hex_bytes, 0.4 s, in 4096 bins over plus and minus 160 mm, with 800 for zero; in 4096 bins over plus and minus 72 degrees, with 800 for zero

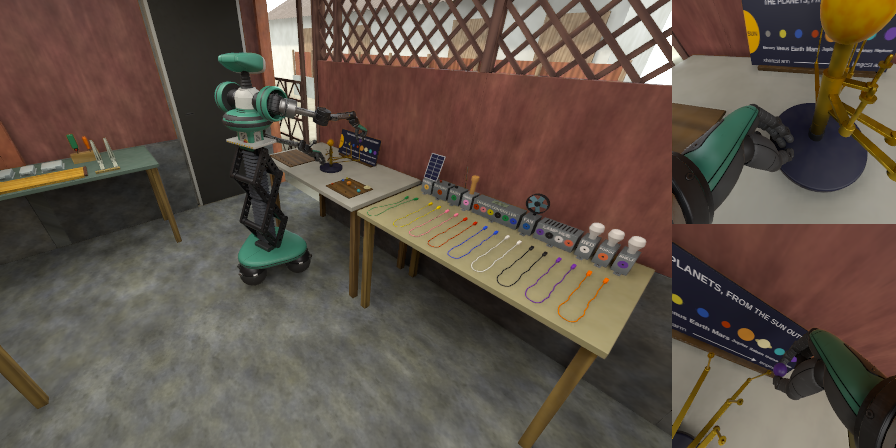R 177 656 2262, -1 100 0, 86 1 51, 9, tips 15 30 124, 15 64 126, 6 45 64, -10 42 57, -22 41 52. L -109 818 2218, 49 85 -20, -37 0 -93, 6, tips 15 -36 124, 24 -57 125, 6 -57 125, -10 -41 66, -22 -39 60. Base. Camera 1659, -1 53 85, 100 1 0

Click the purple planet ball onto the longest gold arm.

80D7FF81E800800800FFF800800800800800800800800800800800800800800800800800800800800800DA7800800800800800800800800800800800800800800800800800800
